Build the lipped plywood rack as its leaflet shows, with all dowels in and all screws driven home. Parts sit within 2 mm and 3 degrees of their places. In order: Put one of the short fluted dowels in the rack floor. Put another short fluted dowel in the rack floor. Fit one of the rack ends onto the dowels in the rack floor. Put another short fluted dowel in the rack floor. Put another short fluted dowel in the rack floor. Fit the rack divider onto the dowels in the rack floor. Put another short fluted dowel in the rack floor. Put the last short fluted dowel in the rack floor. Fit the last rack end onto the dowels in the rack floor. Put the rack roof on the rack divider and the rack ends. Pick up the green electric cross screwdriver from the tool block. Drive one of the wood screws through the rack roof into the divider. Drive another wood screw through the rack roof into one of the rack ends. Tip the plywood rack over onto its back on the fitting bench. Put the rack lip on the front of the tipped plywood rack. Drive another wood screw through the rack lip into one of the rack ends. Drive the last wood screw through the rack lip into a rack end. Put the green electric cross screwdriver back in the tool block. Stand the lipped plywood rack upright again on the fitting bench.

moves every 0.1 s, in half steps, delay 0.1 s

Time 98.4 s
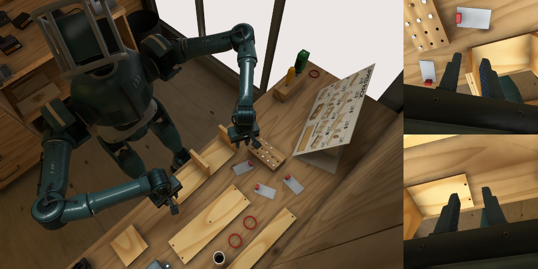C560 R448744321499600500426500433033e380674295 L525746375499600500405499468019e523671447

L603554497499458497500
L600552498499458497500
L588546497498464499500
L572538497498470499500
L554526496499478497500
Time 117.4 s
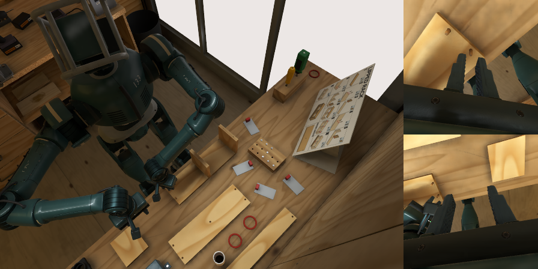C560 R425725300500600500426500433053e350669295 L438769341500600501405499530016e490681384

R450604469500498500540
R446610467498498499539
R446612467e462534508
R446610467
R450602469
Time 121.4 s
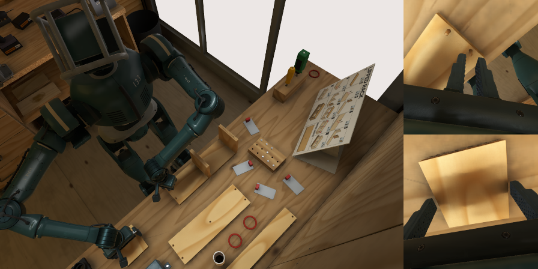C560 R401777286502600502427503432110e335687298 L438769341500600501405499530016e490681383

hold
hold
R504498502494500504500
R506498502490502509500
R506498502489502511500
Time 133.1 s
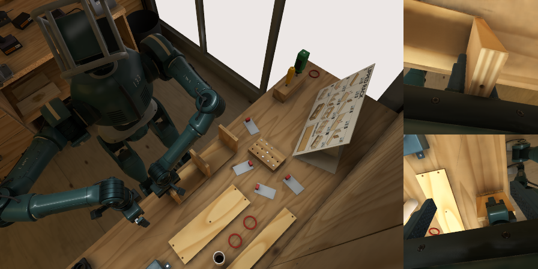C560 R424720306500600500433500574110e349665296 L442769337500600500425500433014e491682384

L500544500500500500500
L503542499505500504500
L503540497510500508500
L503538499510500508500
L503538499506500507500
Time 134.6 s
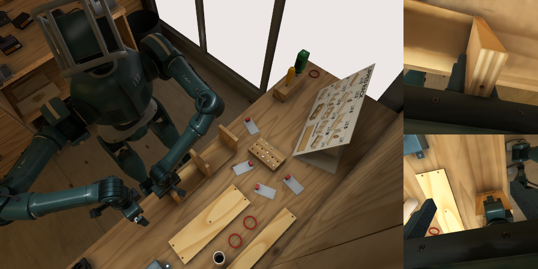C560 R424720306500600500433500574110e349665296 L442770337499600501425500433014e491683384

L496538505487500488500e485498489
L498538504490500492500e490502494
L500538500497500497500e493516495
L503538499502500501500e495524496
L500536500500500500500
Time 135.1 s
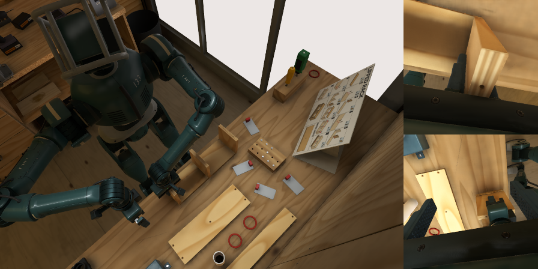C560 R424720306500600500433500574110e349665296 L442770337500600500425500433014e490681383

hold
hold
hold
L503540499505500504500
L504542500510500508500
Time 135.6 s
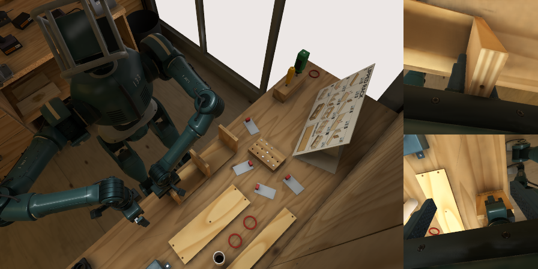C560 R424720306500600500433500574110e349664296 L442770337499600501425500433014e490682383

L504542500510500508500
L504542500506500507500
L501542503497500497500
L498542506487500488500
L498542506487500488500
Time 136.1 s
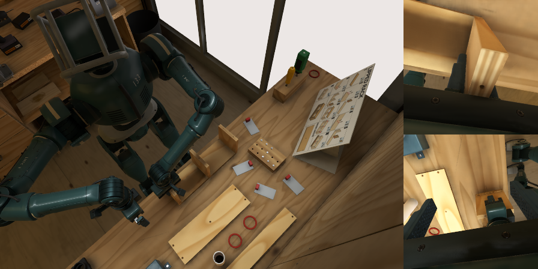C560 R424720306500600500433500574110e349664296 L442771337500600500425500433014e490682383

L500542504490500492500
L504542500502500501500
L505542498511500509500
L505542498510500508500
hold
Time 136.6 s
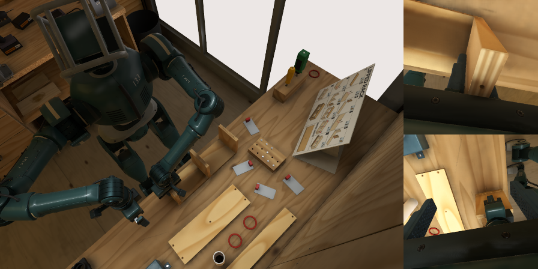C560 R424720306500600500433500574110e349664296 L442771337498600501425500433014e490682383

L501542503497500497500
L498542506487500488500
L498540506487500488500
L500540504490500492500
L504542500502500501500
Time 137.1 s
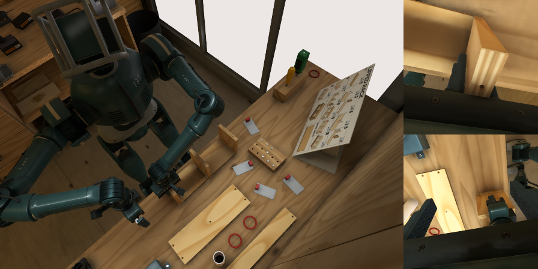C560 R424720306500600500433500574110e349664296 L442771337501600499425499433014e490681383

L505542498511500509500
L505540498510500508500
L504540500
L501540503497500497500e493508495
L500540506487500488500e485496489
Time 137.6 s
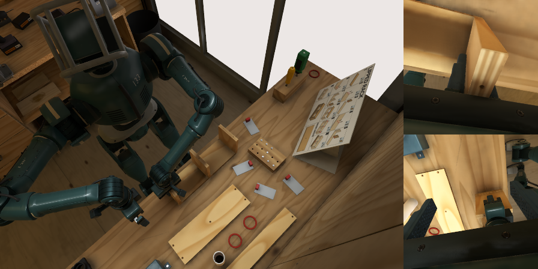C560 R424720306500600500433500574110e349664296 L442771337499600501425500433014e490682383

L498540506487500488500e485502489
Le490508494
L501542503495500496500
L504542502502500501500
L502540501
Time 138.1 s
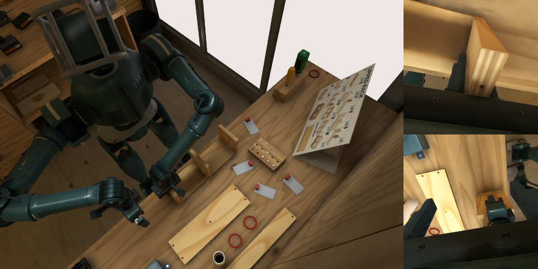C560 R424720306500600500433500574110e349665296 L442771337499600500425500433014e490681383

L502540501498500499500
hold
hold
L504542502505500504500
L506542500510500508500
L506542500511500509500
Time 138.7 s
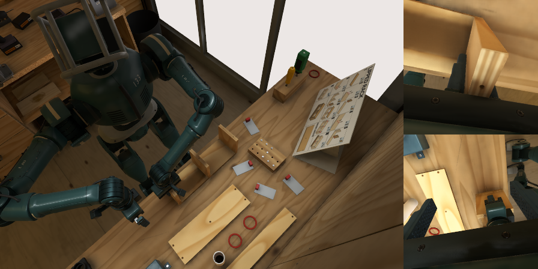C560 R424720306500600500433500574110e349665296 L442771337499600500425500433014e490681383

L504542500508500507500
L503544503499500497500
L500542506489500489500e485500489
L500542506487500488500e483498489
hold
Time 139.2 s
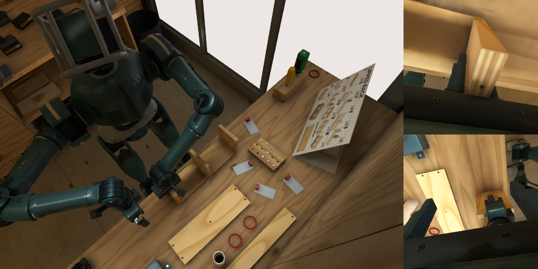C560 R424720306500600500433500574110e349664296 L442771337500600499425499433014e489680383

L503544503495500496500
L504544502500500500500
hold
L503544503498500499500
hold
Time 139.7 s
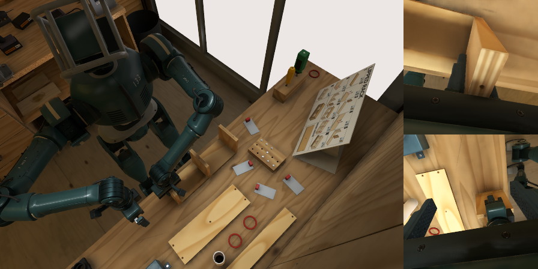C560 R424720306500600500433500574110e349664296 L442771337499600500425499433014e490680383

hold
L501532503
L501520503
L499510502
L500502500
hold
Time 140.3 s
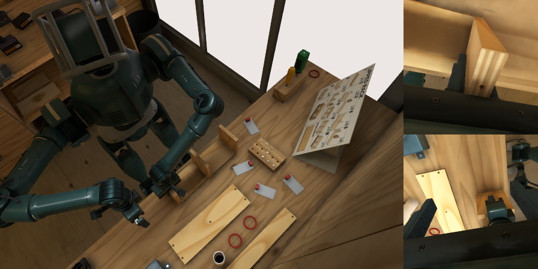C560 R424720305500600500433500574110e349665296 L442771337499600500425499433014e490680383

L500500500498500499519
hold
hold
L500502500
L500502500
hold
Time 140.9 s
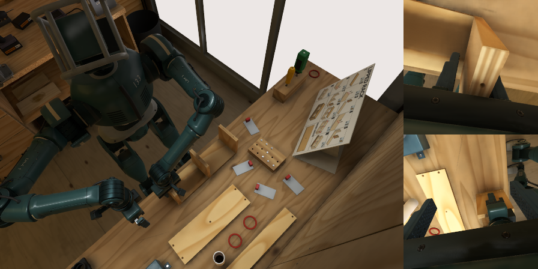C560 R424720305500600500433500574110e349664296 L442771337499600500425499433033e490680383

L500498500
L500482500
L500462500
L500442500
L499428502
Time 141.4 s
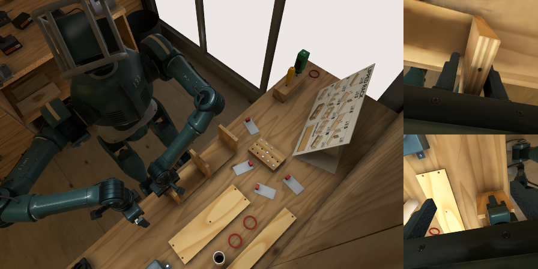C560 R424720305500600500433500574110e349664296 L442763337499600499425499433033e491675384

L500422500
L500426500e502454512
L500442500
L499460502
L499480502
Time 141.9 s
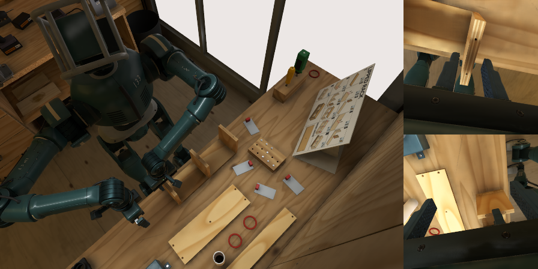C560 R424720305500600500433500574110e349664296 L442747337500600499425499433033e492666387

hold
hold
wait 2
R515516500 L513496512
R532532500 L529488525
R553548502 L548480541
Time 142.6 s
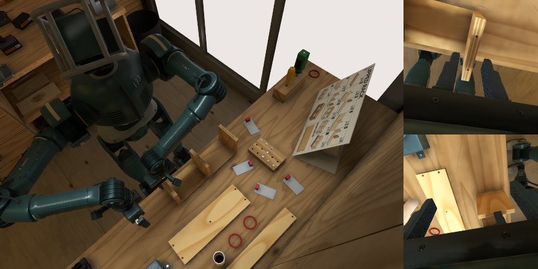C560 R425722305500600500433500574110e350665296 L443745338500600500425499434033e493664388

R568562502 L562476556
R581572503 L572472566
R585578503 L579470571e557476588
R588582502498502499500 L581468572e552478595
R588582502 L579468571e548484600
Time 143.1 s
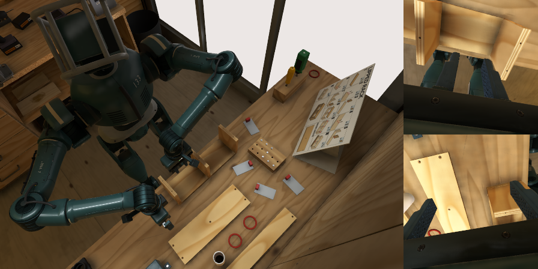C560 R444738306499600500433499574110e371671294 L460738353499600499425499433033e508659407

R590580502 L572472566e538490596
R587580503 L561476557
R588580502 L545482542
R586580501499502497500 L531488526
R579574502 L514496512
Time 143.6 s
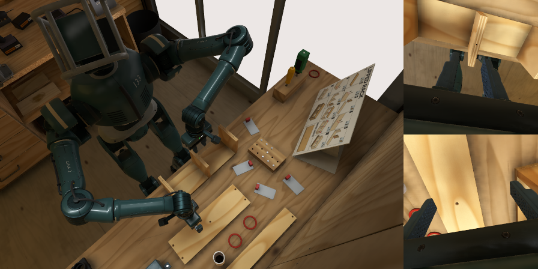C560 R468760306499600500434500575110e396683301 L477731369499600499425499434033e517656431

R568562502 L503500503502500501500
R551544502 L500500500
R532530500
R516514498
R505504498500502500500
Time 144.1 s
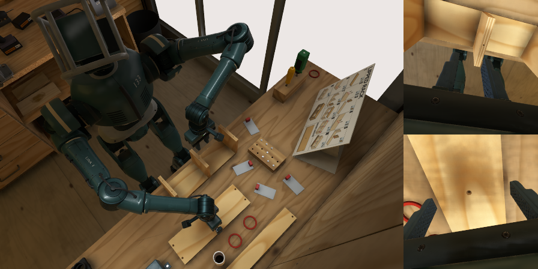C560 R484775307500600500434500575110e412696313 L479730371499600500425499434033e518657433

hold
hold
R501500498503500503500
R502500496506500507500
R502500496506500507500
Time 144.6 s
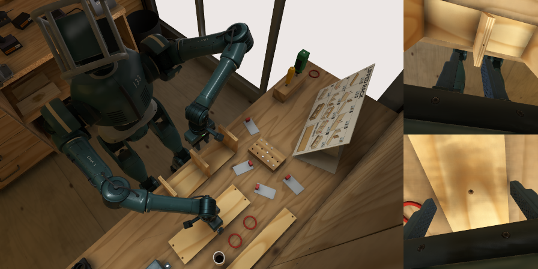C560 R485775307498600501435498576110e415697316 L479730370499600500425499433033e518657433

R501502498505500504500
R501508498504500502500
R500516500502500501500
R500516500
R499512502
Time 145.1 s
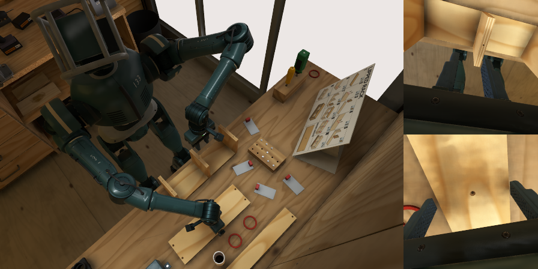C560 R485777306496600505435493576110e417699318 L479730370499600500425499433033e518657433

R497506501
R497502503
R497500503498500499500
R499502502497500497500
R499504502493500495500
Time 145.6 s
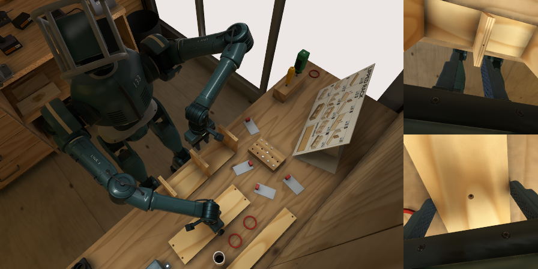C560 R484779307496600504435494576110e416700318 L479730370499600500425499433033e518657433

R500506500492500493500
R500508500494500493500
R500510500
R500514500
R500516500
